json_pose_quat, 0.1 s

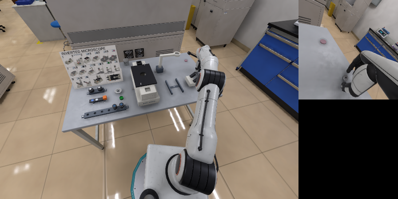R 893 -232 750, 0 0 -100, 76 -65 0, 23, tips 22 35 177, 22 97 178, 9 62 106, -14 57 94, -30 55 84. Base. Camera 16 162 1435, 59 5 -80, 9 -100 0
{"arm": {"position": [0.893, -0.232, 0.750], "rotation": [0.001, 0.908, 0.420, 0.000], "gripper": 0.023, "thumb": [0.022, 0.035, 0.177], "index": [0.022, 0.097, 0.178], "middle": [0.009, 0.062, 0.106], "ring": [-0.014, 0.057, 0.094], "little": [-0.030, 0.055, 0.084]}, "base": [0.000, 0.000, 0.000]}

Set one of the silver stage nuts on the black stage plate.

{"arm": {"position": [0.893, -0.233, 0.742], "rotation": [0.001, 0.908, 0.420, 0.001], "index": [0.021, 0.098, 0.178], "ring": [-0.014, 0.057, 0.095]}}
